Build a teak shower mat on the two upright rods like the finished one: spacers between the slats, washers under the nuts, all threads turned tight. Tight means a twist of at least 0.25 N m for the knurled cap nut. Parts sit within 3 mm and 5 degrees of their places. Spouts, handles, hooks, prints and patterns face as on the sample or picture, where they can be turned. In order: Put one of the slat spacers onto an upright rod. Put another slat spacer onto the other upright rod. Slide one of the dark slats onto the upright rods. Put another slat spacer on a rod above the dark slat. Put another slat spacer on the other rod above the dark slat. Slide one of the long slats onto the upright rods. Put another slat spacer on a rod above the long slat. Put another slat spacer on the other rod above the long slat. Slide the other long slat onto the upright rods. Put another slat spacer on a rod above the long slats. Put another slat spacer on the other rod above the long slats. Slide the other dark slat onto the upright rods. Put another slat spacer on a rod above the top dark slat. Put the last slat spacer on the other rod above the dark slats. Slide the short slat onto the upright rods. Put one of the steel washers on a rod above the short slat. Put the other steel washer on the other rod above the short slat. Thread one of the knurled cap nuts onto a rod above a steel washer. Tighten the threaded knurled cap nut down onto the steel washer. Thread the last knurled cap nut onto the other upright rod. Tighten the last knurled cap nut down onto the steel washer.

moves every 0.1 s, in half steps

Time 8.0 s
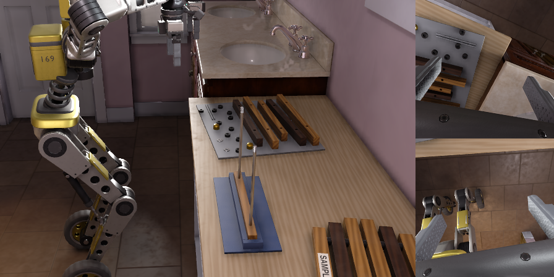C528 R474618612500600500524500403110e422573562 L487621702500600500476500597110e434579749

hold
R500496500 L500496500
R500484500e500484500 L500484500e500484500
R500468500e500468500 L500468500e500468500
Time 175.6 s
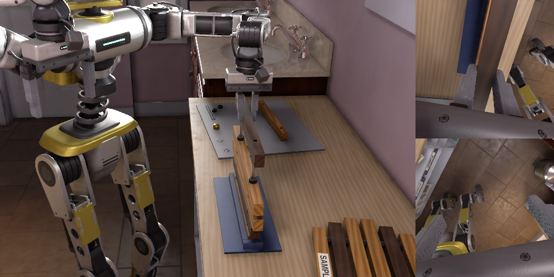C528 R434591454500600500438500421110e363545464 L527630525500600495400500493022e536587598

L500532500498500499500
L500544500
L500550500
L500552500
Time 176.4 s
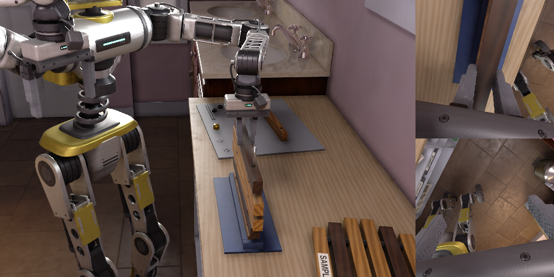C528 R434591454500600500438500421110e363545464 L527648525501600495400500493022e536595599

hold
L500500500
hold
L500500500500500500512
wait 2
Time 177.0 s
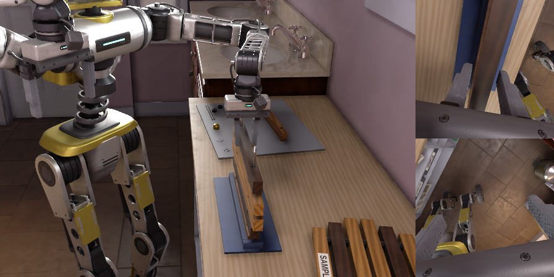C528 R434591454500600500438500421110e363545464 L527648525501600494400500493034e536596599

hold
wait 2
L499482502
L502462504500498500500
L509444512500492500500
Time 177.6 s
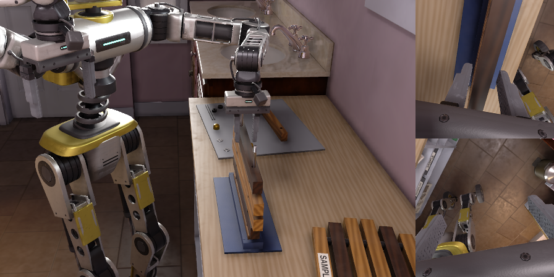C528 R434591454500600500438500421110e363545464 L527644525501600494400500493034e536594600

L519440519497484500500e504466525
L531464528496476499500
L543498536496468499500
L546514542496464499500
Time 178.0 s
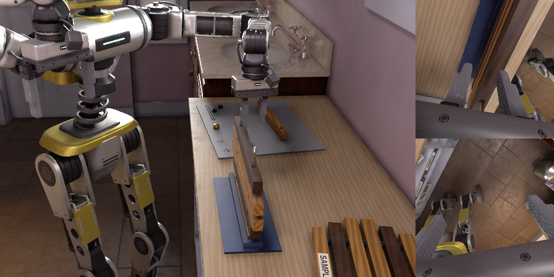C528 R434591454500600500438500421110e363545464 L533636531502600492403500476034e536590607

L544516542494462498500
L540514544494462498500
L537516547495464496500
L533516549495464496500
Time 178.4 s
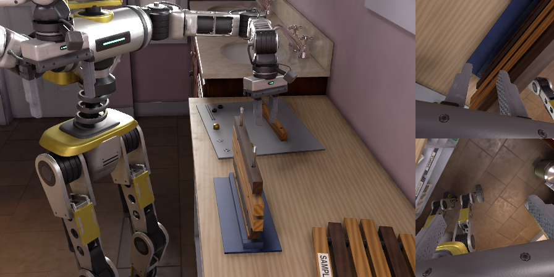C528 R434591454500600500438500421110e363545464 L542640541507599489414500449034e535591619

L529516551495464496500
L526516556495462496500
L522516558496462495500
L517518562496464495500
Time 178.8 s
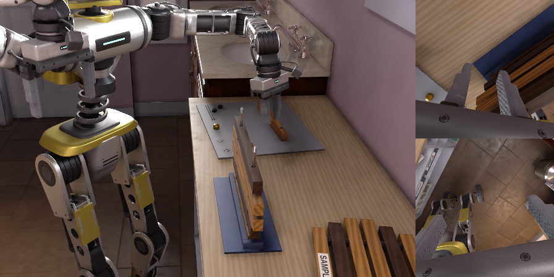C528 R434591454500600500438500421110e363545464 L548643553513598488431500427034e532592631

L513518564496464495500
L510520567496464495500
L506520569496464495500
L501520573498464496500
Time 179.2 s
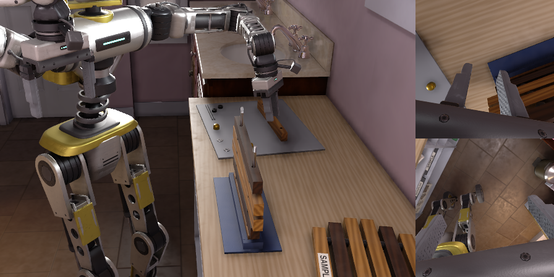C528 R434591454500600500438500421110e363545464 L550647565519598489451500413034e525592644

L497520575499464494500
L495520578499464494500
L491520580499462494500
L486522584499462494500
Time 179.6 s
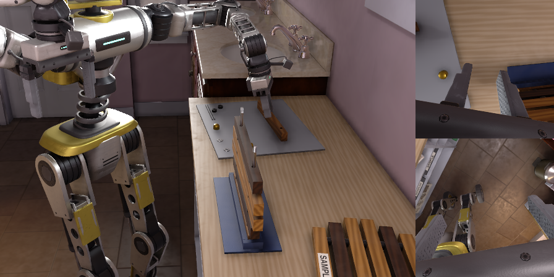C528 R434591454500600500438500421110e363545464 L549652584526596495480500402034e516589656

L480524587499464494500
L478522591499464494500
L475522591501464496500e438478547
L475522591502464494500
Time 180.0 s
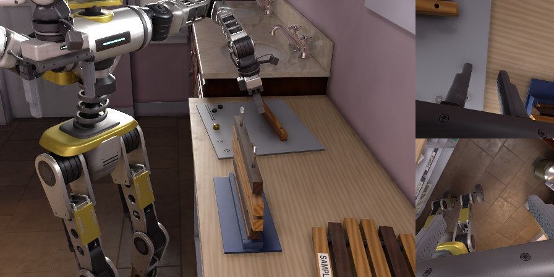C528 R434591454500600500438500421110e363545464 L544657604531595502508500400034e503584667

L475522591502464494500
L472524591502462494500
L472524591502462494500
L474522593502464494500e439478522
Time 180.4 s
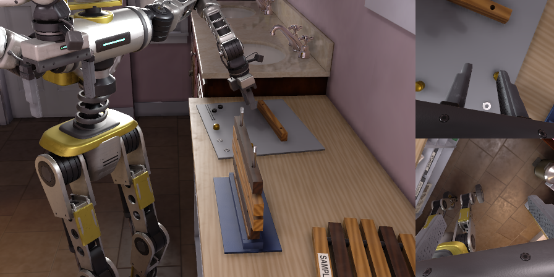C528 R434591454500600500438500421110e363545464 L538662624533593512535500406034e490578674

L473522594504464495500
L473524594504464495500
L471524593504464495500
L472522591504462495500
